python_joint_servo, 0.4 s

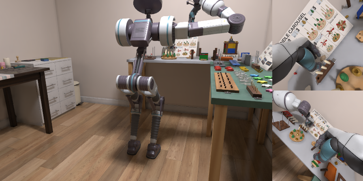R joints 148 85 -67 130 102 -90 32, 500 -345 1148, 0 0 -100, 96 30 0, 30, tips 21 33 153, 34 83 155, 9 83 154. L joints 118 20 -73 97 48 -86 47, 827 -88 920, 10 14 -98, -93 37 -4, 24, tips 21 -36 153, 34 -81 155, 9 -80 154. Torso joints 276. Base. Camera -1533 -490 1032, 91 33 -26, 33 -94 -2
right.servo_j([2.589, 1.486, -1.168, 2.274, 1.788, -1.579, 0.557])
right.gripper.move(0.030)
right.move_thumb(0.021, 0.033, 0.153)
right.move_index(0.034, 0.083, 0.155)
right.move_middle(0.009, 0.083, 0.154)
left.servo_j([2.067, 0.355, -1.281, 1.691, 0.834, -1.499, 0.812])
left.gripper.move(0.024)
left.move_thumb(0.021, -0.036, 0.153)
left.move_index(0.034, -0.081, 0.155)
left.move_middle(0.009, -0.080, 0.154)
torso.move(0.276)
base.move(0.000, 0.000, 0.000)

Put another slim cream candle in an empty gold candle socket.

right.move_thumb(0.021, 0.032, 0.154)
left.servo_j([2.050, 0.344, -1.292, 1.694, 0.811, -1.494, 0.829])
